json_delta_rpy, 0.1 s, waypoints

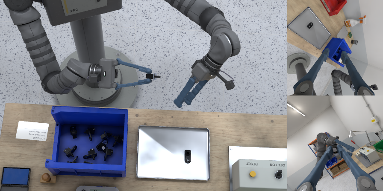R 552 110 447, 43 88 22, 85 -31 -42, 14. L 643 217 360, 34 -59 -74, 18 -73 66, 43. Camera 1068 -113 1782, -32 13 -94, 30 95 3

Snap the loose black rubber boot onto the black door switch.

{"right": {"position": {"x": 0.7, "y": -0.1, "z": 1.3}, "rotation": {"roll": -6.1, "pitch": -13.7, "yaw": -2.7}, "grip": 0.00}, "left": {"position": {"x": 26.0, "y": 8.3, "z": -67.6}, "rotation": {"roll": 11.3, "pitch": -8.9, "yaw": -5.7}, "grip": 0.39}}
